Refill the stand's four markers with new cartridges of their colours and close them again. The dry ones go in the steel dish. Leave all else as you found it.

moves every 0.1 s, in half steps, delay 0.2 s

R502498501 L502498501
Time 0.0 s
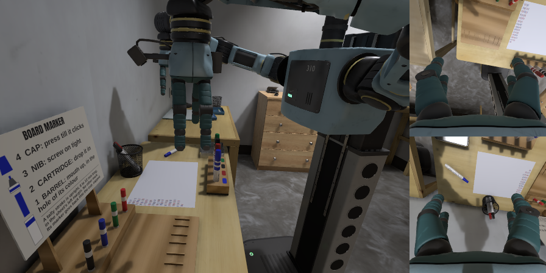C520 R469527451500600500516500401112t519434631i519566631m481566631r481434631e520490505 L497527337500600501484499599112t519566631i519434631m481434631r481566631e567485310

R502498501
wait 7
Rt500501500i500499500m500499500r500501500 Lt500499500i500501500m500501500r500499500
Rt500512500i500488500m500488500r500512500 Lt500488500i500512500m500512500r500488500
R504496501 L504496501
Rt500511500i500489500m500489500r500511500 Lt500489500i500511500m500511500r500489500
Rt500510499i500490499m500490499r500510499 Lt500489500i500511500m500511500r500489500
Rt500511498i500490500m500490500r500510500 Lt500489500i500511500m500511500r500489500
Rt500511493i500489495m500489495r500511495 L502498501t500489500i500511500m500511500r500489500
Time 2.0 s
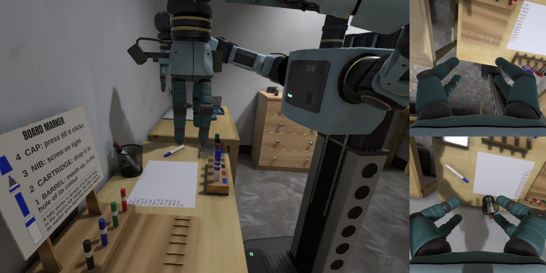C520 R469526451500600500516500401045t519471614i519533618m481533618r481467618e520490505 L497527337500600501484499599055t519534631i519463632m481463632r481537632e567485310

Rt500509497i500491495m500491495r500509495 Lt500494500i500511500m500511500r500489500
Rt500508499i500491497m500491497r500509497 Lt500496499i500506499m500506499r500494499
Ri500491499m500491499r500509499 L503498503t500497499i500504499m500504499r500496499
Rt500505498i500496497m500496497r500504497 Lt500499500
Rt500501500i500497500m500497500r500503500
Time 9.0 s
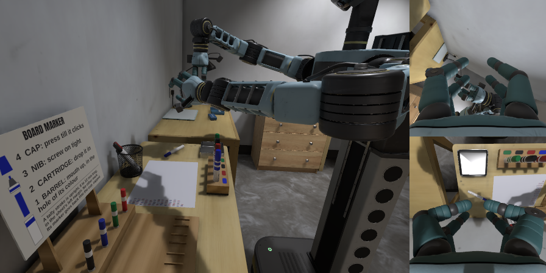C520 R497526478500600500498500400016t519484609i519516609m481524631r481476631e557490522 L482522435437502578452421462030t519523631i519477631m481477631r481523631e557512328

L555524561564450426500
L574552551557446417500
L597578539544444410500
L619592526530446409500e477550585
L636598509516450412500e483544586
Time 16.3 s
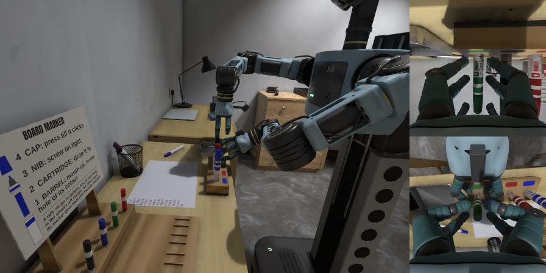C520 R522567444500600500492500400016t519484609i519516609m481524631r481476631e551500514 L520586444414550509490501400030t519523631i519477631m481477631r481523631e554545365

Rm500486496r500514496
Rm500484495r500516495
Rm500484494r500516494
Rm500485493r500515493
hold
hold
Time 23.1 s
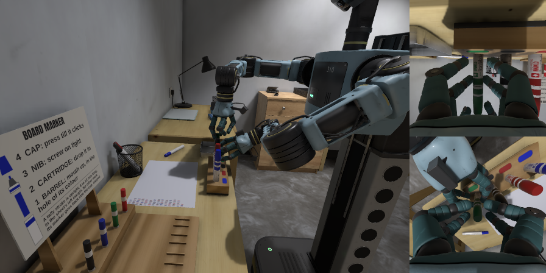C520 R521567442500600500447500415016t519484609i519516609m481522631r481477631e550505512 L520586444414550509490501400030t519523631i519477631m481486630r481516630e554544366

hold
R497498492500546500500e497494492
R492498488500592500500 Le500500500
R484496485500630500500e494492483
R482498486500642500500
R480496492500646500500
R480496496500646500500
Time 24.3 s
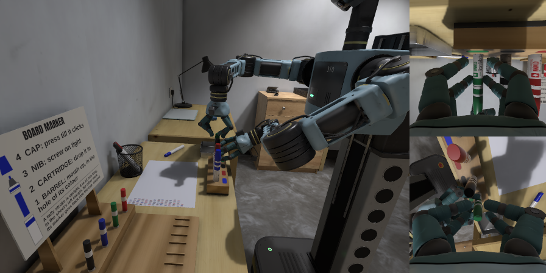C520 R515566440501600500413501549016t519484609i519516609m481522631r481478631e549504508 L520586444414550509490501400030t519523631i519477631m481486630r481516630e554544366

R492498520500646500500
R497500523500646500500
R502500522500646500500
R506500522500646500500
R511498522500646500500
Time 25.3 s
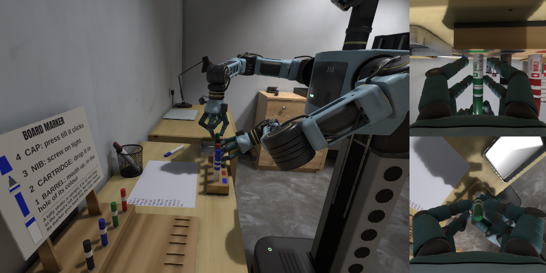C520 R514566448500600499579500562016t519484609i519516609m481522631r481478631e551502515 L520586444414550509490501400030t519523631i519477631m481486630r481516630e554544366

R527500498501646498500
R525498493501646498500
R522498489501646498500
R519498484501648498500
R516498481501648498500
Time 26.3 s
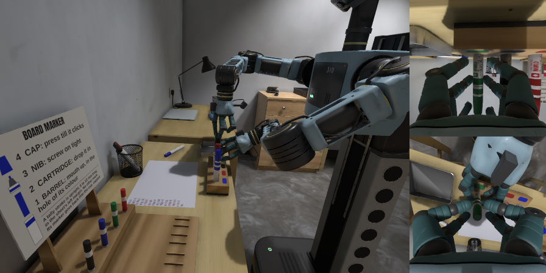C520 R522566445500600500509500400016t519484609i519516609m481522631r481478631e551499514 L520586444414550509490500400030t519523631i519477631m481486630r481516630e554545366

hold
hold
hold
Rm500490500r500510500
Rm500484495r500516495
Rm500484495r500516495
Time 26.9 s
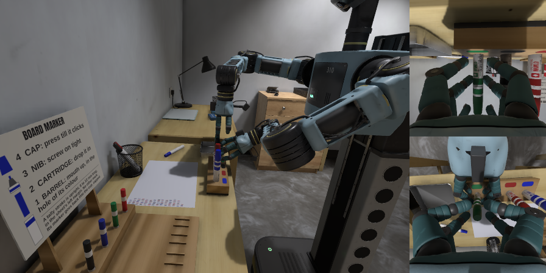C520 R522566444500600500493500400016t519484609i519516609m481522631r481478631e551499514 L520586444414550509490501400030t519523631i519477631m481486630r481516630e554545366

Rm500485494r500516494
Rm500485493r500515493
hold
hold
Rr500515494
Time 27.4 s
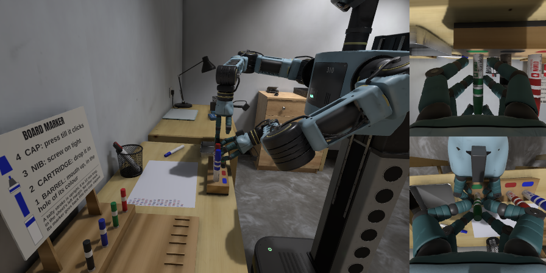C520 R522566444500600500493500400016t519484609i519516609m481514630r481485630e551499514 L520586444414550509490501400030t519523631i519477631m481486630r481516630e554545365

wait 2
R501498507500454500500
R499498514500408500500
R496498520500370500500e504498510
R492498520503358499500e503498508
R489498517503356499500
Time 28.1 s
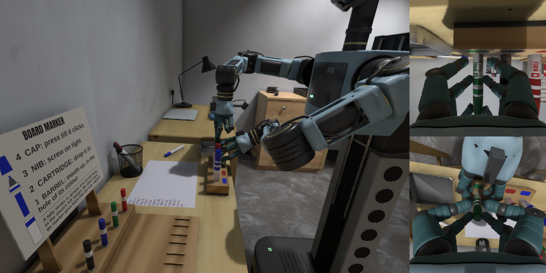C520 R522566446501600500531500405016t519484609i519516609m481514630r481485630e552500515 L520586444414550509490501400030t519523631i519477631m481486630r481516630e554545366

R484498513503354499500
R481498510500354500500
R480498507500354500500
R480498503500354500500
R479498498502354501500
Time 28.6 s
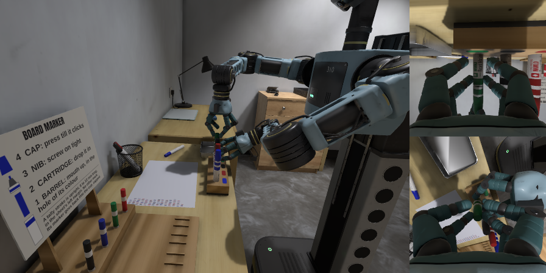C520 R518566449501600502597499478016t519484609i519516609m481514630r481485630e552501516 L520586444414550509490501400030t519523631i519477631m481486630r481516630e554544366

R480498492502354501500
R481498488502354501500e492500482
R485498483500354500500e492500482
R488498480500352500500e491500479
R492498477500354500500e494500483
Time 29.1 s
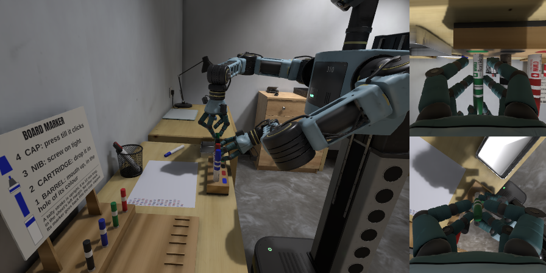C520 R514566448500600503576498565016t519484609i519516609m481514630r481485630e551502513 L520586444414550509490501400030t519523631i519477631m481486630r481516630e554544366

R496498477500354500500
R501498477500354500500
R507498477500354500500
R511498478500354500500
R514498480500354500500
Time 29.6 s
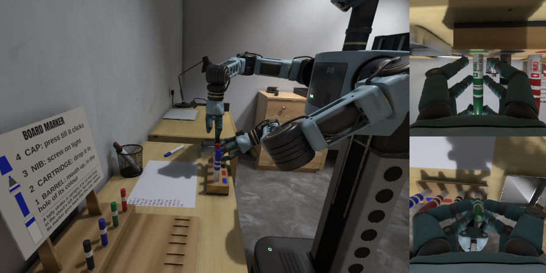C520 R513566443498600502483498599016t519484609i519516609m481514630r481486630e550502510 L520586444414550509490501400030t519523631i519477631m481486630r481516630e554545365

R517498483500354500500
R522498487500354500500
R525498493501354498500
R525498497501354498500
R525498501501354498500e503496508
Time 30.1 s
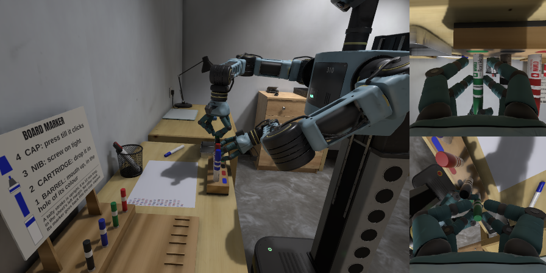C520 R516566440498600500407498536016t519484609i519516609m481514630r481486630e549503509 L520586444414550509490501400030t519523631i519477631m481486630r481516630e554545366

R524498505501354498500
R522498511500354500500
R518498514500360500500
R513498512500400500500
R509498506502444501500
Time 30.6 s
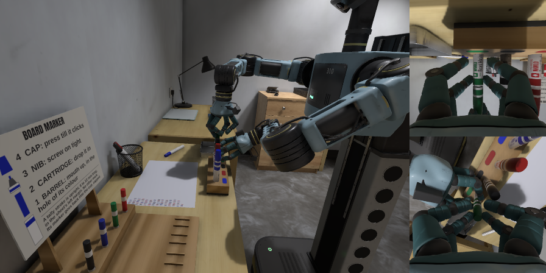C520 R520566441499600498428498431016t519484609i519516609m481514630r481486630e550503512 L520586444414550509490501400030t519523631i519477631m481486630r481516630e554545365

R504498501
hold
hold
hold
Rm500509499r500491500
R503498499500500500500m500507498r500492499
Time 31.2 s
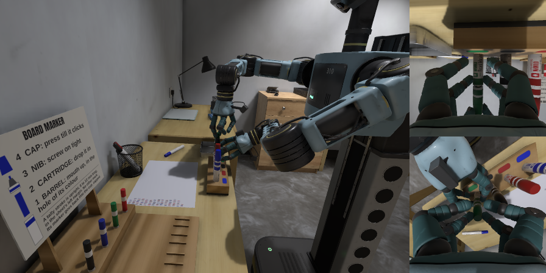C520 R521566442500600499447499416016t519484609i519516609m481514630r481486630e551504513 L520586444414550509490500400030t519523631i519477631m481486630r481516630e554545365

Rr500493498
Rm500508500r500493500
Rm500504502r500497501
Rm500502503r500499502
Rm500499502
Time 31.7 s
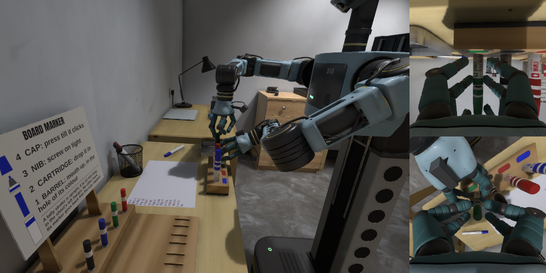C520 R521566442500600499447499416016t519484609i519516609m481524629r481476630e551504513 L520586444414550509490501400030t519523631i519477631m481486630r481516630e554545365

hold
Rm500499501r500501501
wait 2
R496500494501546498500
R491500490501590498500
R484500485501628498500
R482500486503640499500
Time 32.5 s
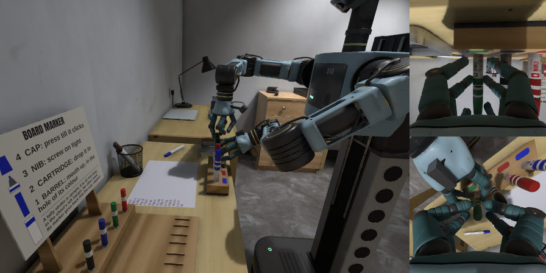C520 R521566441500600499431500427016t519484609i519516609m481523631r481477631e550504512 L520586444414550509490500400030t519523631i519477631m481486630r481516630e554545365

R480500490502644501500
R480500496500644500500
R480500503500646500500e499492493
R480498507500646500500e500490496
R480498512500646500500
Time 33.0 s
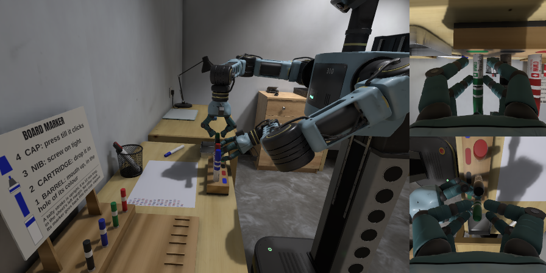C520 R517566440500600500400500509016t519484609i519516609m481523631r481477631e549504508 L520586444414550509490501400030t519523631i519477631m481486630r481516630e554545365

R484498513502644501500
R489498517500644500500
R493498519502636501500
R496500516500600500500
hold
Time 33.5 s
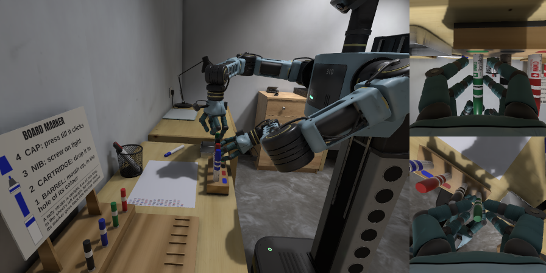C520 R513566442501600500456501590016t519484609i519516609m481523631r481477631e549502509 L520586444414550509490501400030t519523631i519477631m481486630r481516630e553546365

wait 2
R503498499
hold
Rm500491500r500509500
Rm500484495r500516495
Rm500484495r500516495
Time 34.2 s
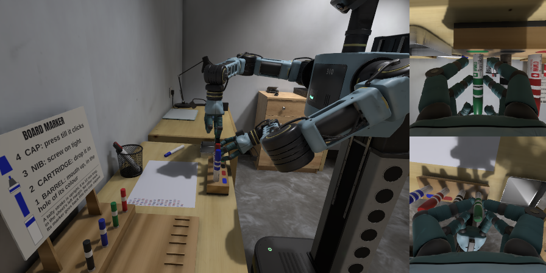C520 R512566444501600500488501599016t519484609i519516609m481523631r481478631e550502510 L520586444414550509490501400030t519523631i519477631m481486630r481516630e553546365

Rm500484494r500516494
Rm500485493r500515493
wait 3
Rm500485494
hold
hold
R504498491502456501500
R507498483503410499500
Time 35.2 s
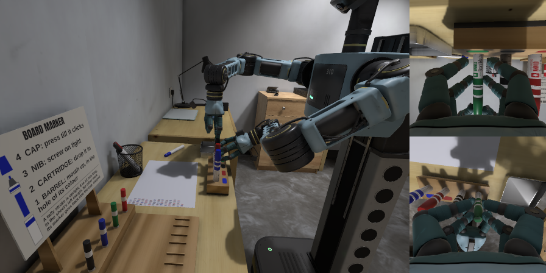C520 R512566444501600500488501599016t519484609i519516609m481515630r481486630e550502510 L520586444414550509490501400030t519523631i519477631m481486630r481516630e553545365

R513498479503372499500
R517498479501358498500
R520500482501356498500
R523500485501356498500
R525500491501356498500e499500497
